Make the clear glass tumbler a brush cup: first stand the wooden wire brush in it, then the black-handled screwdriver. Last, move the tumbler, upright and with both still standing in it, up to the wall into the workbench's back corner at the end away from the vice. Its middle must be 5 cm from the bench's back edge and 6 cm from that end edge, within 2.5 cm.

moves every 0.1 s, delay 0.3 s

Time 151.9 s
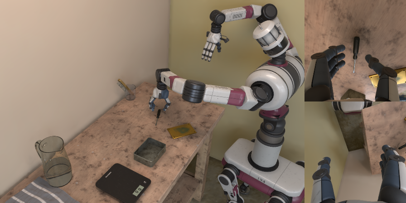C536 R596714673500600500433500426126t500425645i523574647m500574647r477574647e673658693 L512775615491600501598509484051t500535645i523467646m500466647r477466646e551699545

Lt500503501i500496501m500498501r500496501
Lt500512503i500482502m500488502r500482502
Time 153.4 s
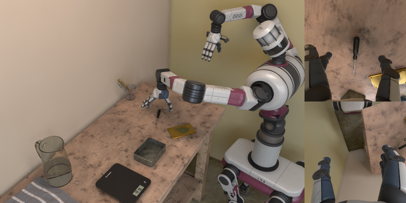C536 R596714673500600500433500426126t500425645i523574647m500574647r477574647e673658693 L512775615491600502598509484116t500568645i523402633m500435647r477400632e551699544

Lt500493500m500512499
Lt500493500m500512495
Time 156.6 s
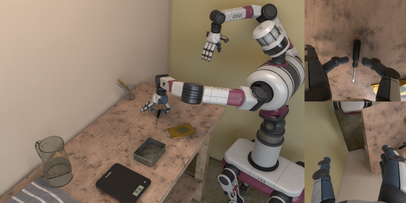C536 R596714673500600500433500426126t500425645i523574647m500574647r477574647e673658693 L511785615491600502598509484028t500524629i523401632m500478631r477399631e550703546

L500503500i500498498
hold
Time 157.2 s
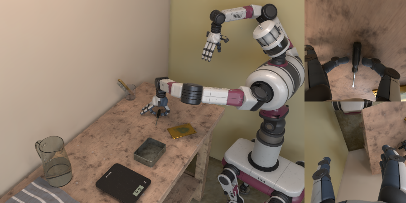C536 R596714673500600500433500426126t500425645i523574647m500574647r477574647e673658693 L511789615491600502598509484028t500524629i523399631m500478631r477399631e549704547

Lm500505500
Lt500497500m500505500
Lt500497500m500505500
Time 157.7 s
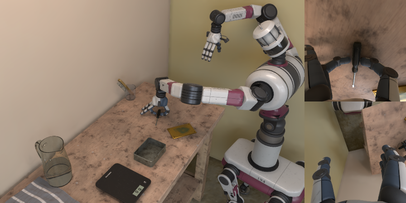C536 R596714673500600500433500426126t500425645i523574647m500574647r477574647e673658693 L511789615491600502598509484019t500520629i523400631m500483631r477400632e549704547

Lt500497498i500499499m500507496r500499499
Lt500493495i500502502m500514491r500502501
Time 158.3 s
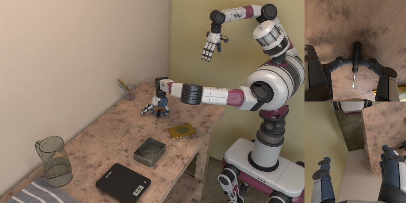C536 R596714673500600500433500426126t500425645i523574647m500574647r477574647e673658693 L511789615491600502598509484012t500517628i523401633m500488630r477403634e549704547

Lt500497499i500501501m500505499r500496497
Li500501500m500504499r500493495
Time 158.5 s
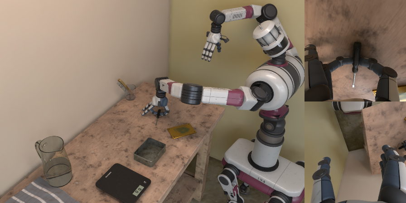C536 R596714673500600500433500426126t500425645i523574647m500574647r477574647e673658693 L511789615491600502598509484012t500517628i523405636m500488629r477409639e549704547

L500500500i500500499m500505498r500492494
L500496500i500498498r500492494
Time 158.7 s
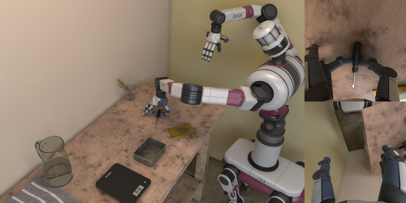C536 R596714673500600500433500426126t500425645i523574647m500574647r477574647e673658693 L511789615491600502598509484012t500517629i523408638m500488630r477412641e549704547

L500490500500499500500
L499480501503497501500
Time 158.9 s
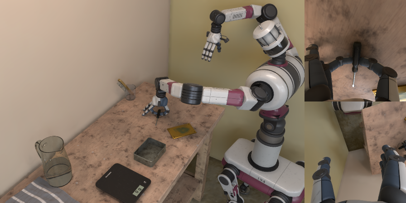C536 R596714673500600500433500426126t500425645i523574647m500574647r477574647e673658693 L511789615491600502598509484012t500517629i523409638m500487631r477409639e549704547

L498472502506495502500
L495467503509491503500
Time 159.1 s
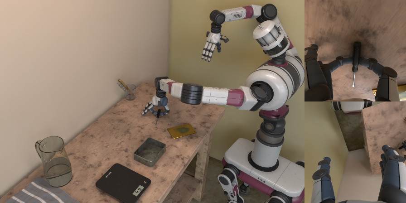C536 R596714673500600500433500426126t500425645i523574647m500574647r477574647e673658693 L511788615491600502598509484012t500517629i523407637m500487631r477406637e549704547

L492466506512488505500r500498498
L488466509514487506500
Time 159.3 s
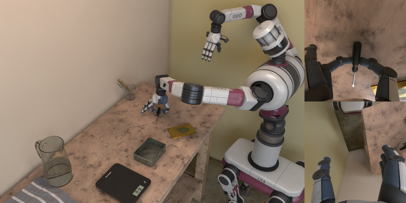C536 R596714673500600500433500426126t500425645i523574647m500574647r477574647e673658693 L511783616490599504599510487012t500518629i523406636m500487631r477404635e550703546

L486465511514487506500
L485465512514487505500
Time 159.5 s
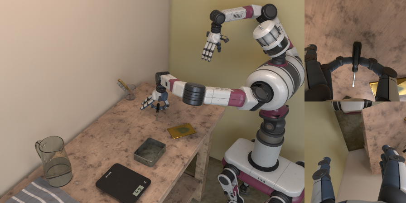C536 R596714673500600500433500426126t500425645i523574647m500574647r477574647e673658693 L509776617487599510599514495012t500518629i523406636m500487631r477404635e551701542

L484466512514487505500
L484467513514487506500
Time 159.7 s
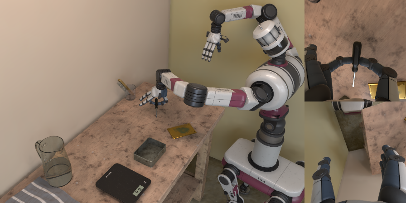C536 R596714673500600500433500426126t500425645i523574647m500574647r477574647e673658693 L507769619481596519598518506012t500518629i523406636m500487631r477406636e552700538

L484468513514487506500e502500493
L485471513514487506500
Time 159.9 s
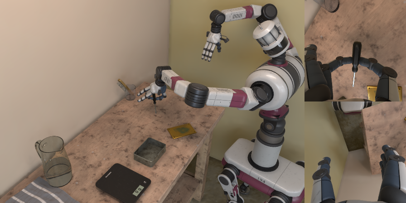C536 R596714673500600500433500426126t500425645i523574647m500574647r477574647e673658693 L503762621476593526596520517012t500518629i523406636m500487631r477406637e553699536

L484474513514487506500
L484476513514487506500
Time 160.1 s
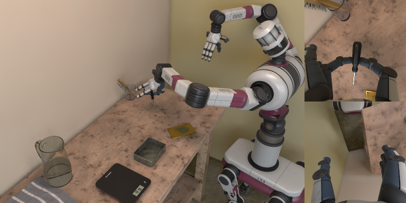C536 R596714673500600500433500426126t500425645i523574647m500574647r477574647e673658693 L499753625467588534593522531012t500518629i523406636m500487631r477406637e554698534

L485479513514487506500
L485482513514487506500
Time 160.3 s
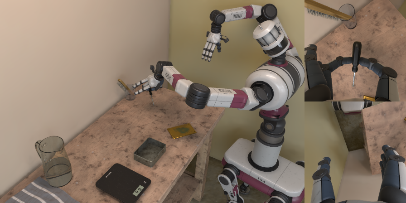C536 R596714673500600500433500426126t500425645i523574647m500574647r477574647e673658693 L496748628461583539588522542012t500518629i523406636m500487631r477406637e554698534

L485485513514487506500
L484489513514487507500
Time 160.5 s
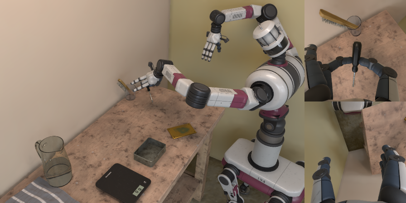C536 R596714673500600500433500426126t500425645i523574647m500574647r477574647e673658693 L493744630455579542584521549012t500518629i523406636m500487631r477406637e554698534

L485492514514487507500
L485495514514487506500
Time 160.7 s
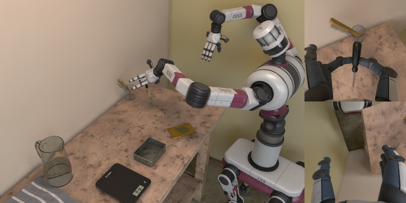C536 R596714673500600500433500426126t500425645i523574647m500574647r477574647e673658693 L490740633448572545578519559012t500518629i523406636m500487631r477406637e554697534

L485497514514487506500
L484499513514487506500
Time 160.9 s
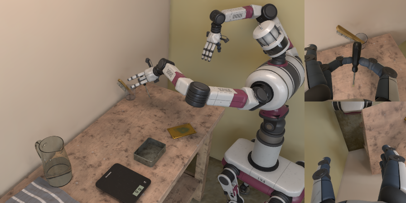C536 R596714673500600500433500426126t500425645i523574647m500574647r477574647e673658693 L486738635440565547571517568012t500518629i523406636m500487631r477406637e554697535

L484500514514487506500
L484501514514487506500
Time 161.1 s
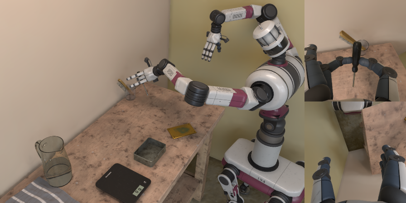C536 R596714673500600500433500426126t500425645i523574647m500574647r477574647e673658693 L483737638433558547564512576012t500518629i523406636m500487631r477406637e553698538

L485501514515487506500
L485501514515487506500
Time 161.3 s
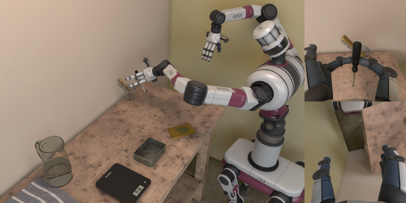C536 R596714673500600500433500426126t500425645i523574647m500574647r477574647e673658693 L479737641427551546557507582012t500518629i523406636m500487631r477406637e552699540

L484501514514487506500
L484501514514487506500
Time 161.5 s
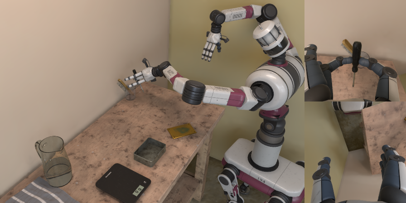C536 R596714673500600500433500426126t500425645i523574647m500574647r477574647e673658693 L475737645419541543547499588012t500518629i523406636m500487631r477406637e550701546

L485501514514487506500
L486501513514487506500
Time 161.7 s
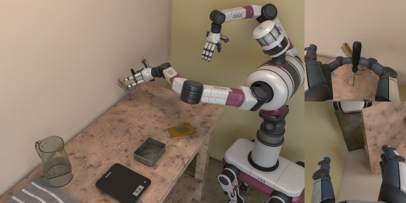C536 R596714673500600500433500426126t500425645i523574647m500574647r477574647e673658693 L472737648414534539538492592012t500518629i523406636m500487631r477406637e548704551

L488501511514487506500
L492501508512489505500
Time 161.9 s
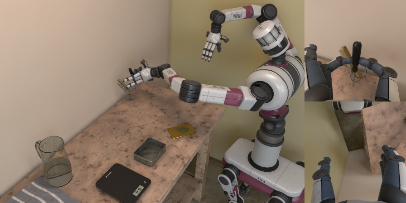C536 R596714673500600500433500426126t500425645i523574647m500574647r477574647e673658693 L469737650411528535532486594012t500518629i523406636m500487631r477406637e548705554

L495501505508492504500
L497500502504496502500
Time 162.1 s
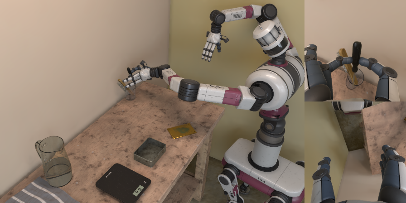C536 R596714673500600500433500426126t500425645i523574647m500574647r477574647e673658693 L466737652407521529524478594013t500518629i523406636m500487631r477406637e547708561

L499500501502498501500
hold
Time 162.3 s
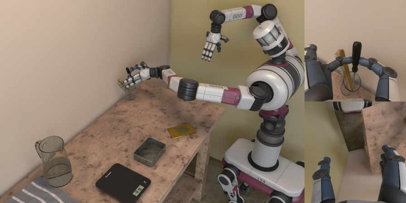C536 R596714673500600500433500426126t500425645i523574647m500574647r477574647e673658693 L465737654404516524518471594013t500518629i523406636m500487631r477406637e547710566

hold
hold
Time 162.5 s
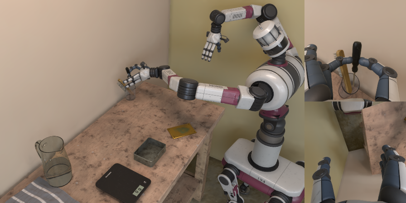C536 R596714673500600500433500426126t500425645i523574647m500574647r477574647e673658693 L464737654403514522516469594013t500518629i523406636m500487631r477406637e547711568

L501506499
L502514498502500501500
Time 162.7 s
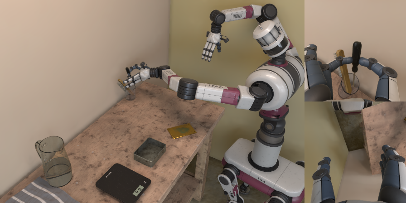C536 R596714673500600500433500426126t500425645i523574647m500574647r477574647e673658693 L464737654403514521516469594013t500518629i523406636m500487631r477406637e547711569

L502525498503499502500
L502532498e498521502
L502535499501499501500e499521504
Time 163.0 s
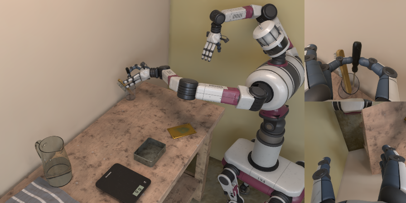C536 R596714673500600500433500426126t500425645i523574647m500574647r477574647e673658693 L464738654403514521516469594013t500518629i523406636m500487631r477406637e547712569

L501533499
L500527500
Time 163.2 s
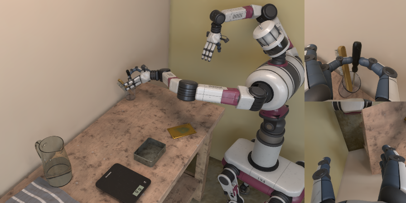C536 R596714673500600500433500426126t500425645i523574647m500574647r477574647e673658693 L465742653403512521516467593013t500518629i523406636m500487631r477406637e546714569

L500522500
L500514501
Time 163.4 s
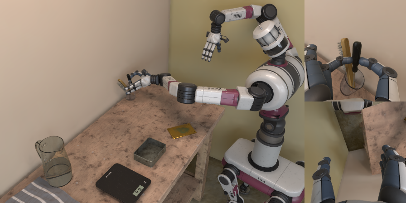C536 R596714673500600500433500426126t500425645i523574647m500574647r477574647e673658693 L465750653403512521516466593013t500518629i523406636m500487631r477406637e546719569

L500509500
hold
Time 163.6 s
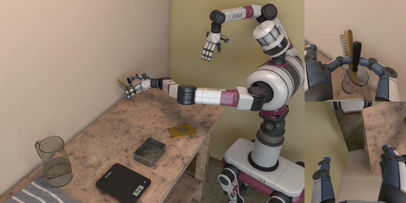C536 R596714673500600500433500426126t500425645i523574647m500574647r477574647e673658693 L465756653403511520515466593013t500518629i523406636m500487631r477406637e546722571

hold
hold
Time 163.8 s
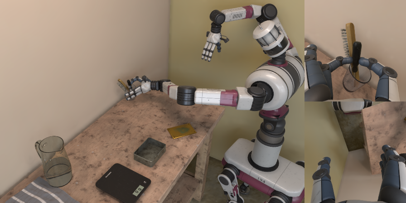C536 R596714673500600500433500426126t500425645i523574647m500574647r477574647e673658693 L465759653403511520516466593013t500518629i523406636m500487631r477406637e546723572

L500501500t500499499m500503498r500498498
L500502500t500500499m500501500r500499500
